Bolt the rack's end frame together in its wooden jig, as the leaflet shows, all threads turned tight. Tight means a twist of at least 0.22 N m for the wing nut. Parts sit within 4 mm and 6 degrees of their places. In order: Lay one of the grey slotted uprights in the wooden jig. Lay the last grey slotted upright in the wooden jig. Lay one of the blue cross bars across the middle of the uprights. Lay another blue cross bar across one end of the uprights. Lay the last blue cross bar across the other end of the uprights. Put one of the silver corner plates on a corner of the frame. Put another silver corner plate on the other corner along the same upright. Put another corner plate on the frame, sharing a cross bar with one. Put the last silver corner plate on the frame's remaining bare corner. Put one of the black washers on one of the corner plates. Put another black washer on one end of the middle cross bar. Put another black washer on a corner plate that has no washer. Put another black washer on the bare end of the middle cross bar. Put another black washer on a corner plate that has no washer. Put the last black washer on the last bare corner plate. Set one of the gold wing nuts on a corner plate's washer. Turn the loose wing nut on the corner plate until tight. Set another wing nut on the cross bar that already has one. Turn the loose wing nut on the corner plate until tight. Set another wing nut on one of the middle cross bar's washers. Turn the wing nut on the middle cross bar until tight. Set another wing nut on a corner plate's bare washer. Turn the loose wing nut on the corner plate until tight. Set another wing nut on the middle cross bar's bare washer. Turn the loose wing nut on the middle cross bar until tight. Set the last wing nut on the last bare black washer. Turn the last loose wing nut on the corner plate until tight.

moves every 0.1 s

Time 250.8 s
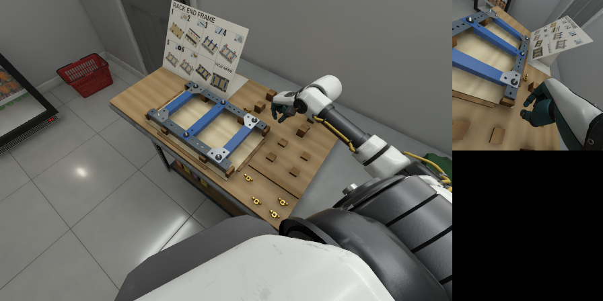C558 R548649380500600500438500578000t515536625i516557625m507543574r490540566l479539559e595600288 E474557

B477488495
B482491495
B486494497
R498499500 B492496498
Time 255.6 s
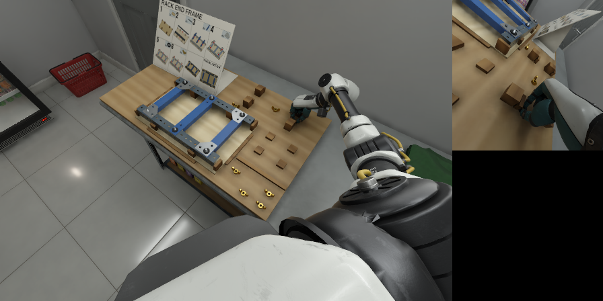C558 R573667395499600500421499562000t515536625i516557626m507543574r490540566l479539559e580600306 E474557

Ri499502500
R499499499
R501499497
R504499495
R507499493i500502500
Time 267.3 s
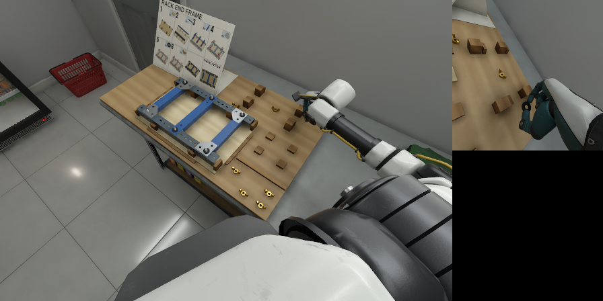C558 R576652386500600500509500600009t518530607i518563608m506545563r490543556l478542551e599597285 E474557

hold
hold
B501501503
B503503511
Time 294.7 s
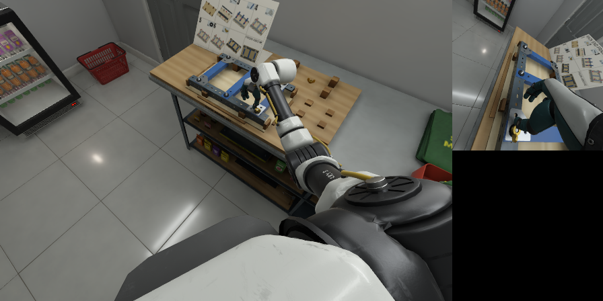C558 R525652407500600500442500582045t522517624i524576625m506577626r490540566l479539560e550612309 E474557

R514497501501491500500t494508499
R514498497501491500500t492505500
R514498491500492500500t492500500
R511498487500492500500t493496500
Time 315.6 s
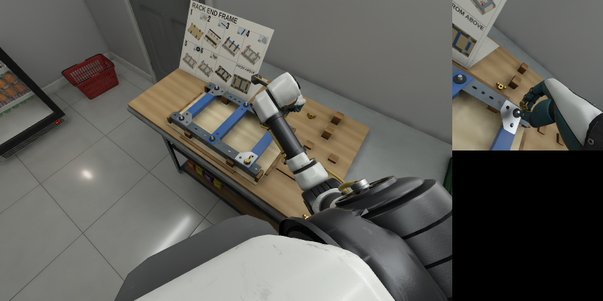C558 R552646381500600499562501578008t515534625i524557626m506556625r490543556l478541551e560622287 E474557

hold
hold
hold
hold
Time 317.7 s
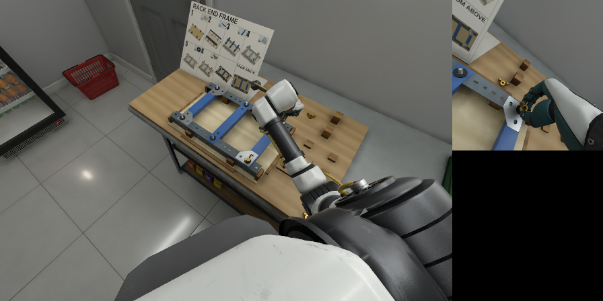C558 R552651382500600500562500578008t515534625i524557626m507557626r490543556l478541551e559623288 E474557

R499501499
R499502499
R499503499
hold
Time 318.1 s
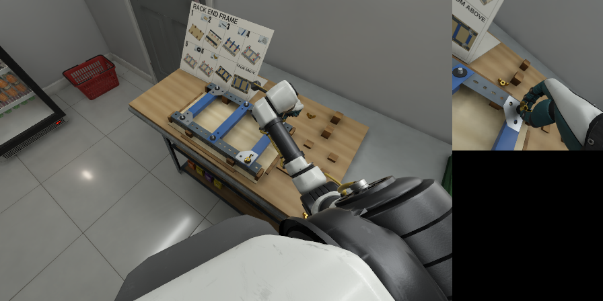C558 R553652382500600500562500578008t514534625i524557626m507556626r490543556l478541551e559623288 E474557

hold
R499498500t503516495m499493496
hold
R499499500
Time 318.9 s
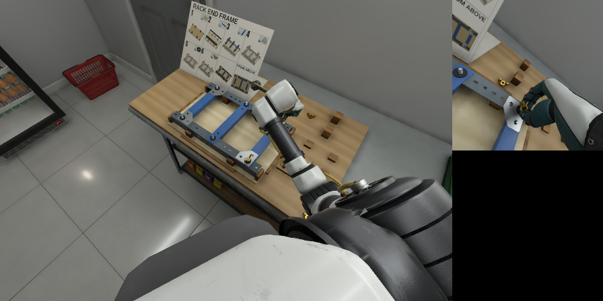C558 R553652382500600500562500578007t516534625i524557626m506556625r490543556l478541551e559623288 E474557

R499495499
R499494499
R499494499
Rt500516495m500495498
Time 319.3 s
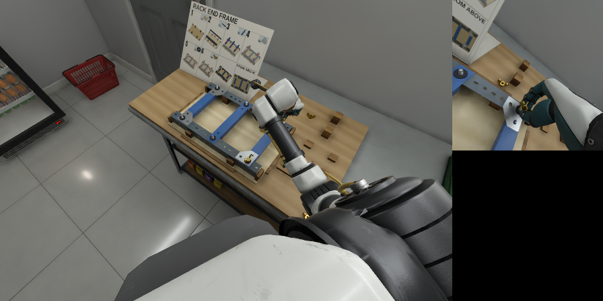C558 R552650382500600500562500578007t516534625i524557626m506556625r490543556l478541551e559623288 E474557

R500497499
hold
hold
R499498499
R498499500500499500500
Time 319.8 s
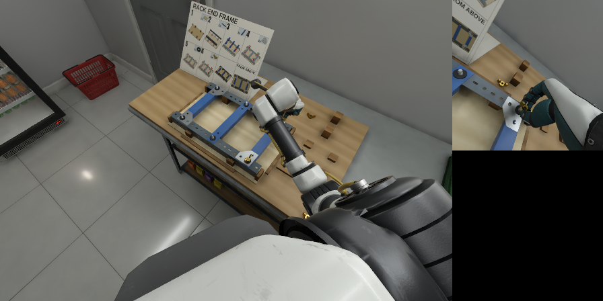C558 R553650382500600500562500578008t515534625i524557626m506556625r490543556l478541551e560623288 E474557

R498500500
R498502500
hold
R500501500
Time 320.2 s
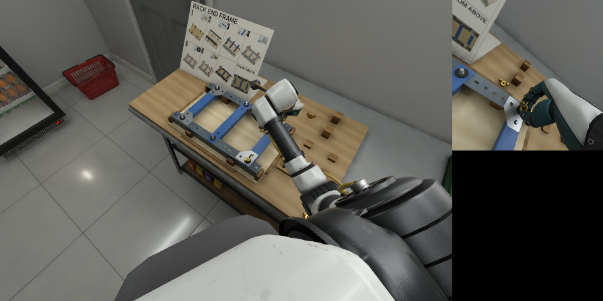C558 R552651382500600500562500579008t515534625i524557626m506556625r490543556l478541551e559623288 E474557

R500500500
R500501499
hold
R499501499
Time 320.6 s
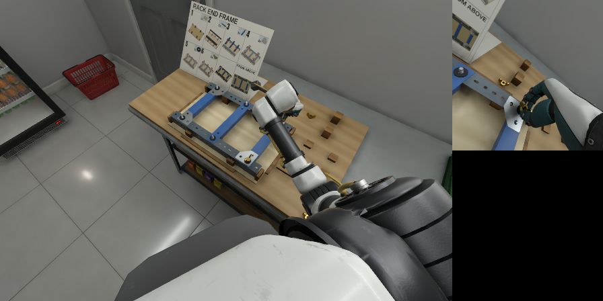C558 R552652382500600500562500579008t515534625i524557626m506556625r490543556l478541551e559623288 E474557

R499502499
hold
R499500499500500499500
hold
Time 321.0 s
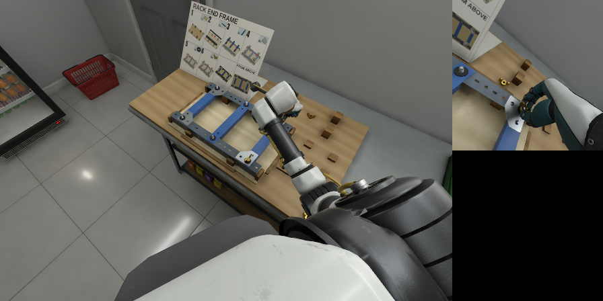C558 R552653383500600500562500579007t515534625i524557626m506556625r490543556l478541551e559623287 E474557

hold
Rt501512497i499493498m500495498
Rt500504499i500498499m500498499
Rt500499500i500501500m500501500
Rt500497500i499503500m500503500
Rt500495500i500505500m500505500
Rt500484499i500516499m500518500r500498504l500499501
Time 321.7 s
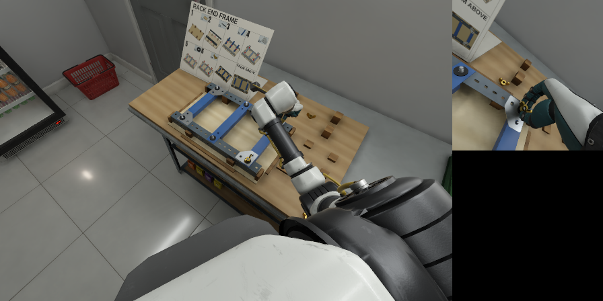C558 R552653383501600500562500579014t515530625i524561626m506559625r490543556l478541551e559624287 E474557

Rt500486499i500517499m500518500r500499503l500498505
Ri499512500m500512500r500498507l500499504
Rt500497500i500504500
Rr500500504l501500502
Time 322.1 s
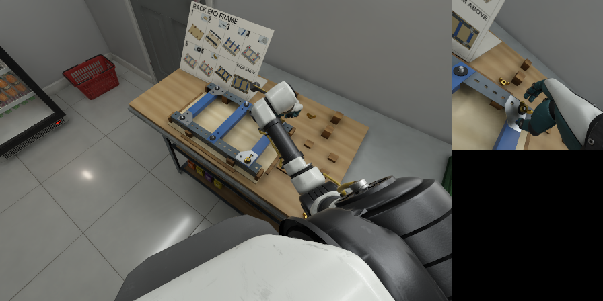C558 R552653383501600499562500579044t515517624i524577625m506576625r490540563l478540555e559624287 E474557

Rr500500502
Rt500501500r500500502l500500502
Rl500500502
Rr500500501
hold
Rl500500501
R499497503
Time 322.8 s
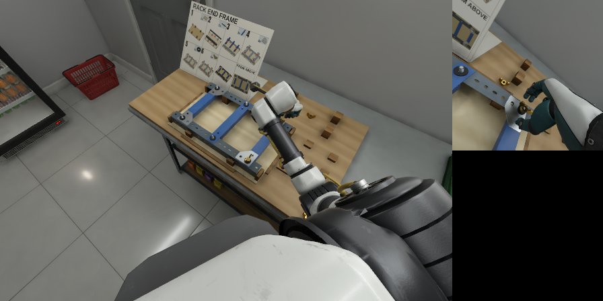C558 R552653383501600499562500579044t515517624i524576625m506576625r490540566l478540559e559624287 E474557

R498495509501499500500
R498494514l501499501
R500494515501498500500
R501496514500497500500
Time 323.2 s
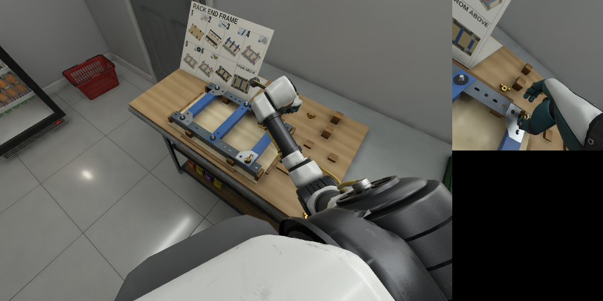C558 R552651388501600500560499580044t515517624i524576625m506576625r490540566l479539560e557622291 E474557

R502497513500496500500
R504498512500496500500
R507497510501495500500
R510498507501495500500
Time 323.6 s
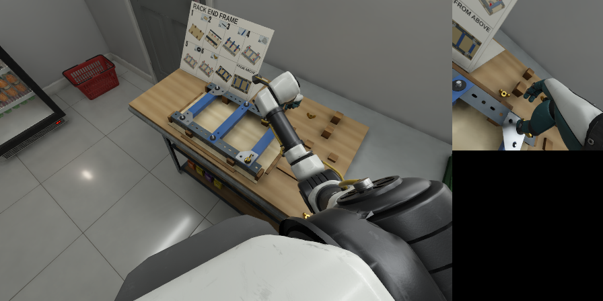C558 R554651393500600500555500583048t515513625i524576625m506576625r490540566l479539560e558620294 E474557

R512499504500494500500t501505500
R513499500500493500500t500506499
R512498496500492500500t498507499
R510498491500491500500t497507499
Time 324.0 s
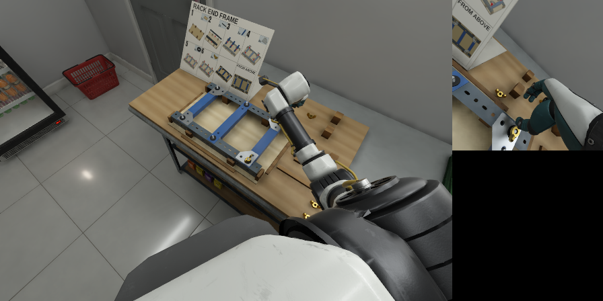C558 R559651393500600500547500588043t519518624i524576625m506576625r490540566l479539560e565618293 E474557

R507498487500491500500t495504500
R502499485500491500500
R497499484500491500500t495499500
R493499485500491500500t496496500
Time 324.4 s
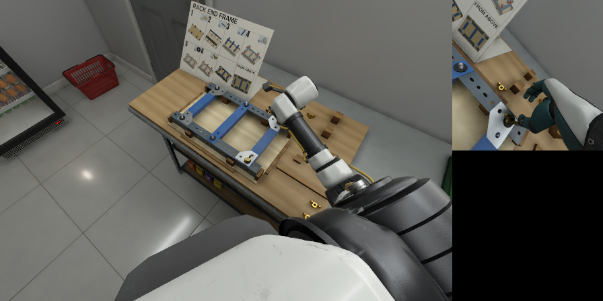C558 R559651388500600500536500593037t514524624i524576625m506576625r490540566l479539560e573617289 E474557

R489500487500491500500t497494500
R485499491500491500500t499492501
R483499494500491500500t500492501
R482499499500491500500t502493501
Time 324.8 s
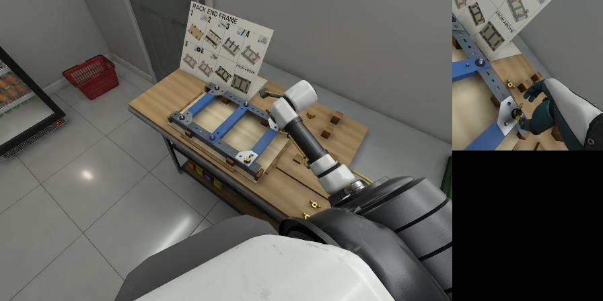C558 R554651385500600500525500597043t511518624i524576625m506576625r490540566l479539560e574618286 E474557

R483499503500491500500
R485498508500491500500t504496500
R488498511500491500500t505498500
R491498513500491500500t506500500
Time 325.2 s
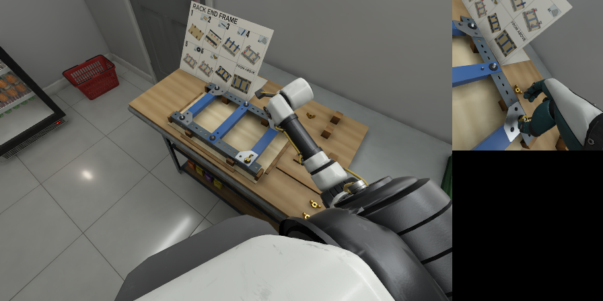C558 R549651388500600500512500599049t512512624i524576625m506576625r490540566l479539560e570619288 E474557

R495499514500492500500t506502500
R500499514501492500500t506504500
R504499512501492500500t505506500
R508498509500491500500t503508500
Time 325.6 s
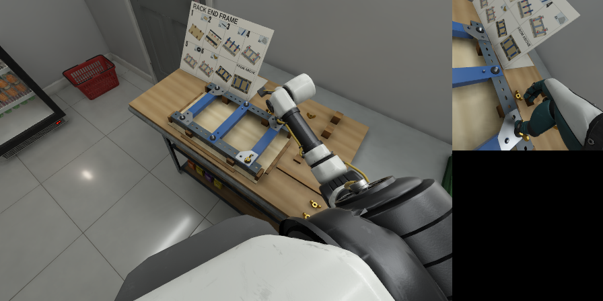C558 R549652393500600500501500600050t519511624i524576625m506576625r490540566l479539560e570617292 E474557

R510498506500491500500t500509500
R512498502500491500500t498509500
R512499496500492500500t496508500
R511499492500491500500t494506499
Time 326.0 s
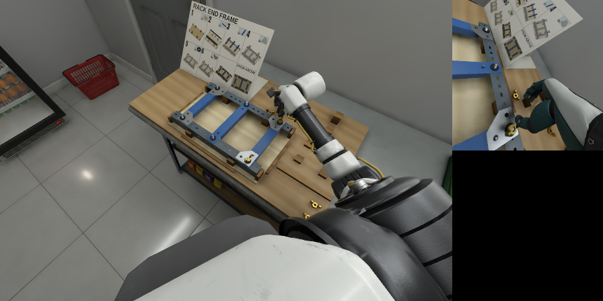C558 R553651394500600500489500599040t521521625i524576625m506576625r490540566l479539560e576613292 E474557

R509499488500491500500t493503499
R506499485500491500500t493499500
R501500483500491500500t494496500
R496500483500491499500t495493501
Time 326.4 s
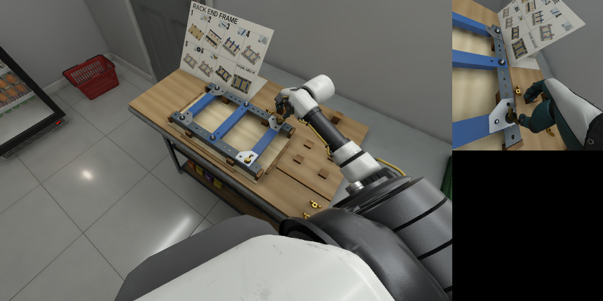C558 R555651389500600501477499597036t514525623i524576625m506576625r490540566l479539560e585609289 E474557

R491500484500491500500t497491501
R487499487500491500500t499491501
R485499490500491500500t502492500
R483499495500491500500t503494500
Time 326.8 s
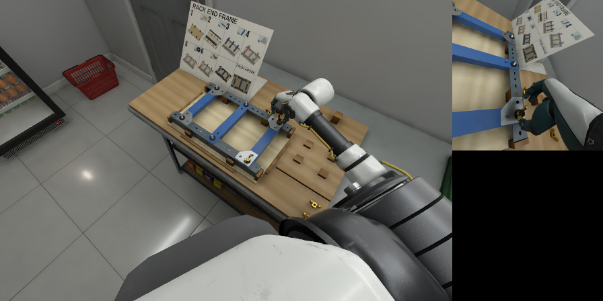C558 R550652385500600501465499594044t510517624i524576625m506576625r490540566l479539560e587608287 E474557

R483499500500492500500t505495500
R483499504499492500500t506497501
R486499508500492500500t506500501
R489498510500491500500t506503501
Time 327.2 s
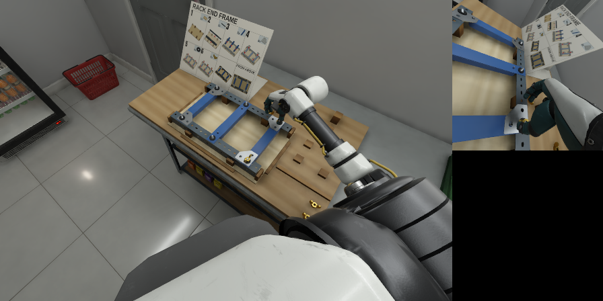C558 R545652387500600500454500589051t513510625i524576625m506576625r490540566l479539560e582611289 E474557

R493498512500491500500t505505500
R498499513500491500500t504507500
R502499512500492500500t503509500
R506498510500492500500t500510499
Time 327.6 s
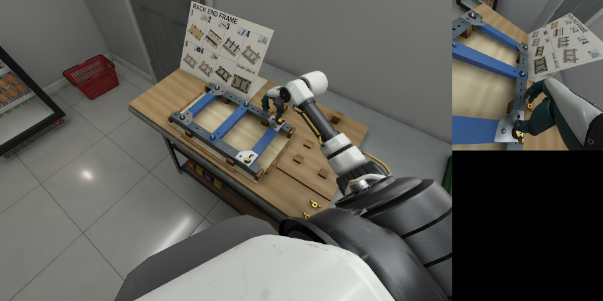C558 R544652391500600500444500583048t520513625i524576625m506576625r490540566l479539560e578611294 E474557

R510498507501491500500t498510499
R513498503501491500500t496508499
R514498499500491500500t494506499
R514499494500492499500t493502500
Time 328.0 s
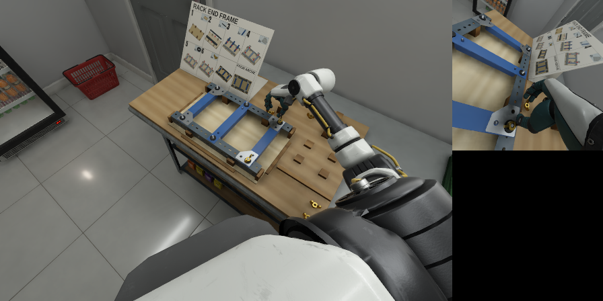C558 R548652392499600500435500576037t519524623i524576625m506576625r490540566l479539560e581607297 E474557

R512499490500491499500t493498500
R508499486500491500500t494495501
R505499484500491500500t495492501
R500500482500491500500t497491501
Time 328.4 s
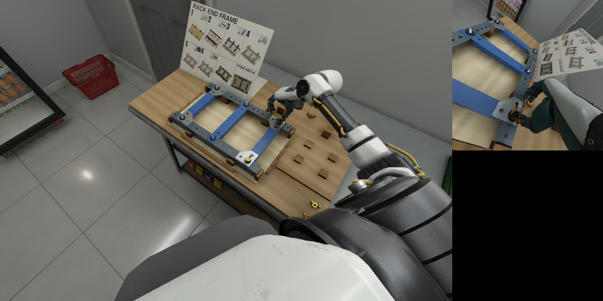C558 R551652388499600500427499569036t513525624i524576625m506576625r490540566l479539560e587603295 E474557

R496500482500491499500t499490501
R492499484500492500500t502491501
R487498487500491500500t504493500
R485498491500491500500t505495500
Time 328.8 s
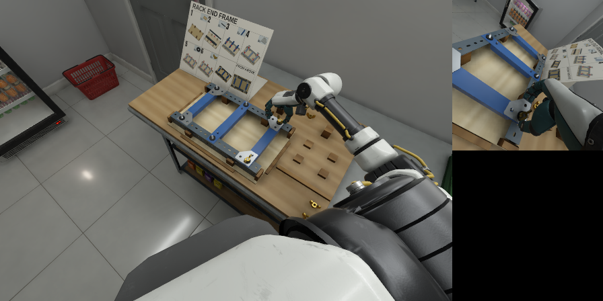C558 R547652382500600501418500558047t510514624i524576625m506576625r490540566l479539560e590602293 E474557

R483498496500492500500t506498500
R484499501500492500500t506501500
R486499505500492500500t506503500
R489499508499492500500t505505500
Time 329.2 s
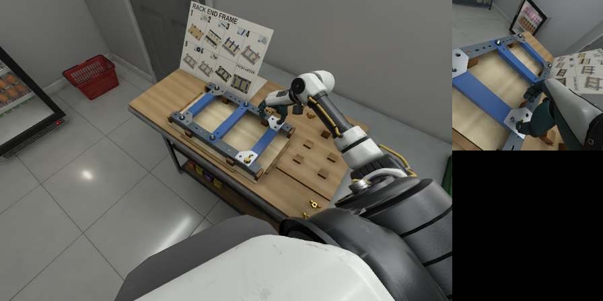C558 R542652383500600500412500548051t516510624i524576625m506576625r490540566l479539560e584605296 E474557

R492498511500492500500t503507500
R496498512500493500500t501509500
R500498512500494500500t500510500
R505498511500495500500t497510500
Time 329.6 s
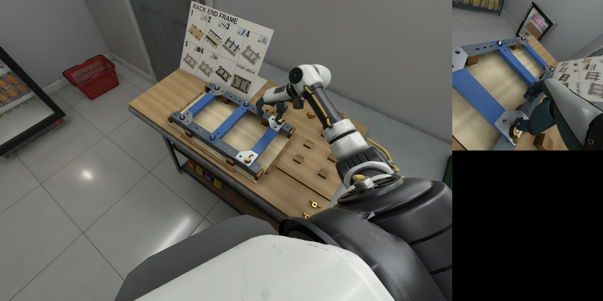C558 R541652387499600499408500540045t521516625i524576625m506576625r490540566l479539560e577606301 E474557

R509498510501495500500t496508500
R513498506501496500500t494505500
R515498502500497499500t493501500
R515499497500498499500t493498500
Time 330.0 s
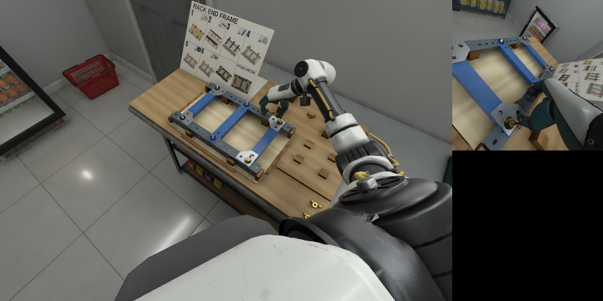C558 R546652389499600500406500535036t517525624i524576625m506576625r490540566l479539560e577604304 E474557

R513499493t493495500
R510499491t495493500
Rt497491500
Rt499490500
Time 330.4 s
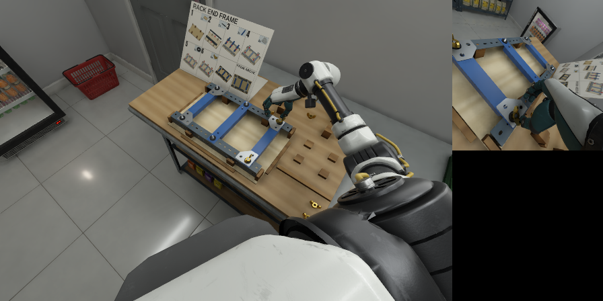C558 R548652387499600500406499534039t511522624i524576625m506576625r490540566l479539560e581603302 E474557

Rt501490500
Rt502492501
Rt504493501
R501499498500500500500
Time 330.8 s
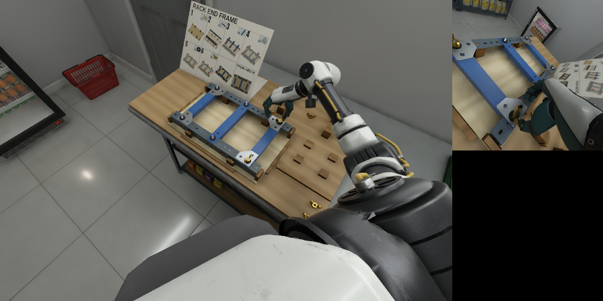C558 R548652387500600500406500534046t512515624i524576625m506576625r490540566l479539560e581603302 E474557

R501499496t504497500
R502499494t504498500
R501499492t504499500
R500498492t504499501
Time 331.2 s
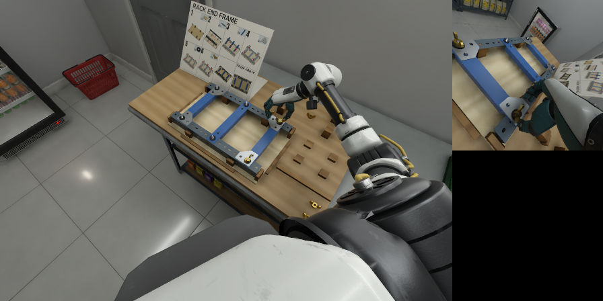C558 R549652386500600500406500534046t514515624i524576625m506576625r490540566l479539560e583602301 E474557

R499498492
R499498492t504499501
R497498492500500500500t504500500
R496498492
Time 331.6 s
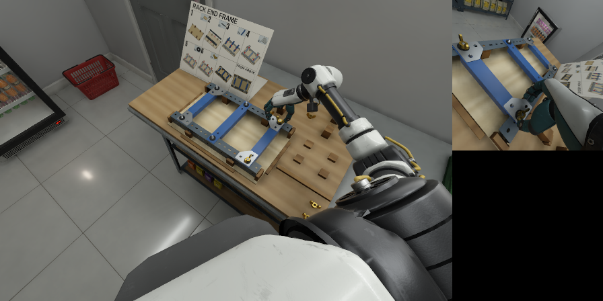C558 R548652383500600500406500534046t514515625i524576625m506576625r490540566l479539560e585602299 E474557

R495498493t505501500
R494498494
R493498494t505502500
R492498495t505503500
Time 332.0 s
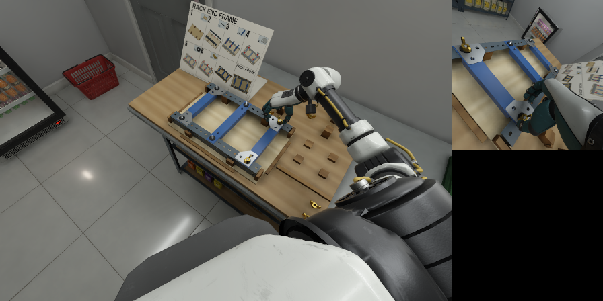C558 R547652381500600500406500534047t514514625i524576625m506576625r490540566l479539560e586602297 E474557

R491498496t506504500
R500498499500500500500t506505500
R502498499t507506499
Rt506507499
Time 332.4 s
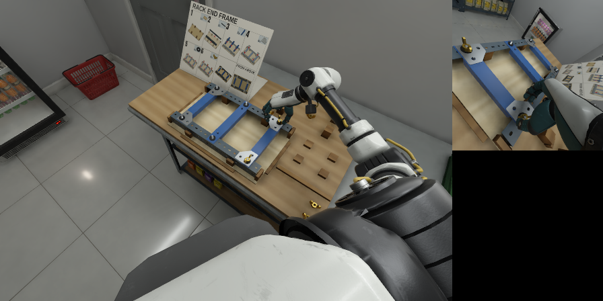C558 R547652381500600500406500533045t517516624i524576625m506576625r490540566l479539560e586602298 E474557

hold
Rt503505500
hold
R499497499t502503500i500502500m500502500
R499497500t502502500
R500498501t501502500
R501498502
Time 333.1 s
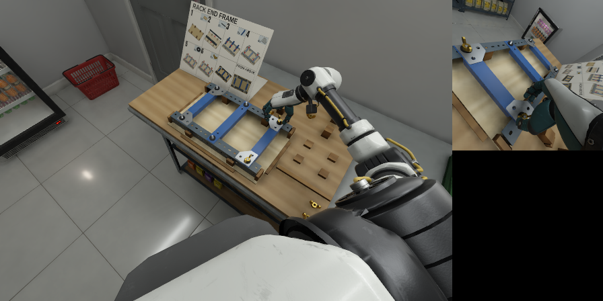C558 R548652382500600500406500534046t517517625i524578625m506578625r490540566l479539560e586602298 E474557

R502498501
Rt499501499
Rt498499500
Rt498498500
Rt498498500
Rt499504500i500495500m500495500
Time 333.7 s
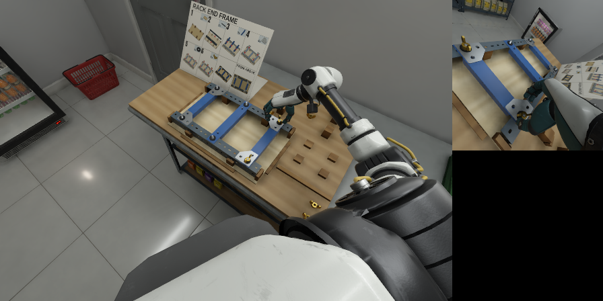C558 R548652382500600500406500534046t516517624i524578625m506578625r490540566l479539560e586602298 E474557

R501498499t499512500i500488500m500488500
R502498499i500488500m500488500
R503499499t500507500m500493500
R502499498t501506498i499500499m500500498r500500499l500500499
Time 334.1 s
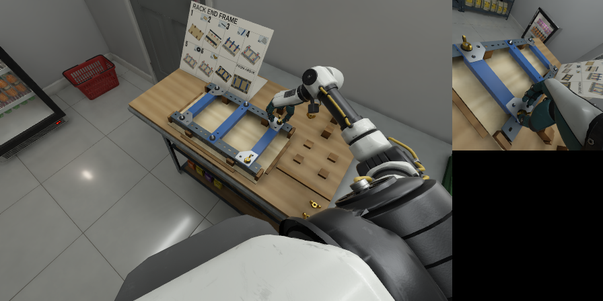C558 R549652382500600500406500534025t515526625i524566625m506566625r490540566l479539560e587601298 E474557

R503498498t502520493i498495497m500495496r500500497l500500497
R503498498t504532486i498487495m499488493
R502498498t504533484i498485495m499486494r500500497l501500497
R499497498t505531484i499486495m499486495r500500497l501501497
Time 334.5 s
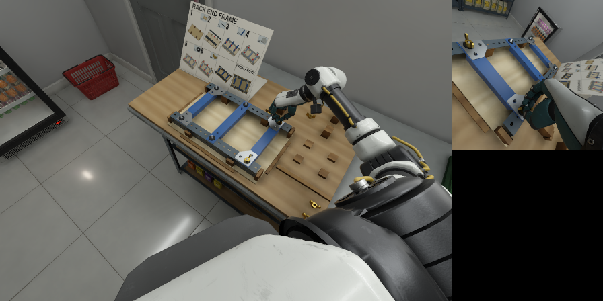C558 R551652382500600500406500534000t516549616i522556621m505557620r490540563l479539557e588600297 E474557

R500498498500500500500t503516493i499489497m500489497r500500497
R502498498t503511496i499490497m500491498r500500497l500500498
Rt499479509i501506503m501508505r500500504l500500504
hold
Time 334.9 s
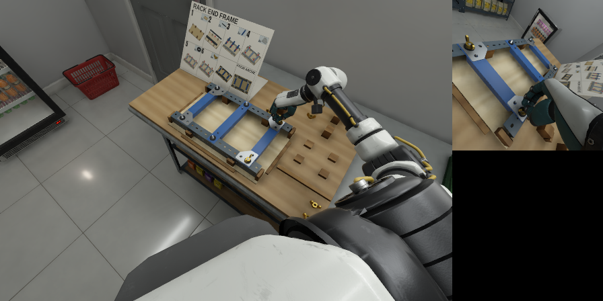C558 R551652381499600500406499534000t516550618i523557623m506555622r491540561l479539555e589599297 E474557

Rl500500504
Rt501483505i500502501r500500502
Rt502485503
R499499498500502500500t501495501
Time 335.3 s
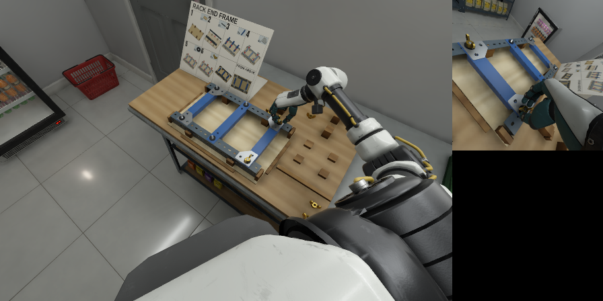C558 R552652381500600500406500534019t515529625i524563625m506562625r491540565l479539559e589599297 E474557

R498498498500507500500t500501500
R498499499500512500500t500504499
R499499499500517500500
R499499500500520500500
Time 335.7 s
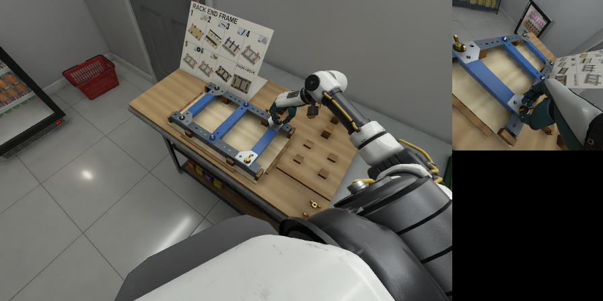C558 R551653381499600500412500547017t515531624i524562625m506562625r491540565l479539559e592599294 E474557

R499498500500522500500
R498498500501522500500
R498498500501522499500
R499499500500522499500
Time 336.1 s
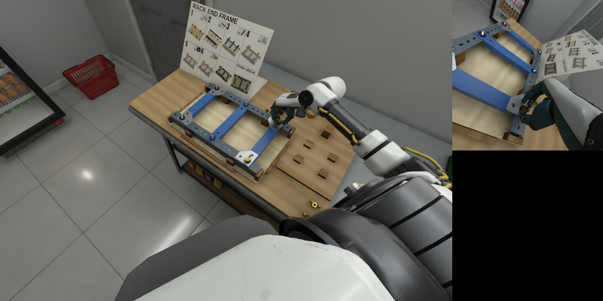C558 R551652381500600500429500571018t514530624i524562625m507564626r491540565l479539559e594600290 E474557

R499499500500522500500
R499499501500522500500t502502500m500497499
R499499500500522500500t503502500m499497499
R499499500500522500500
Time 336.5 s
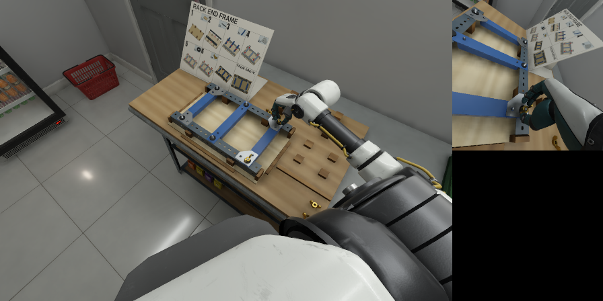C558 R551652382499600500453500588019t513529624i524562625m507564626r491540565l479539559e592604286 E474557

R500499500500522500500t504503500m499496499
R500499501500522499500
R500499501500520499500m499495498
R500499500500517499500t505504500
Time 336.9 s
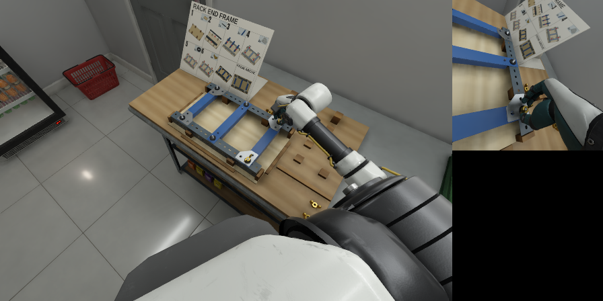C558 R551652382499600500480500598019t513529625i524562625m507565626r491540565l479539559e587610284 E474557

R500499500500512499500
R501499500500509499500m499494498
R501499500500507500500t506505499
R501499499500506500500m498494497
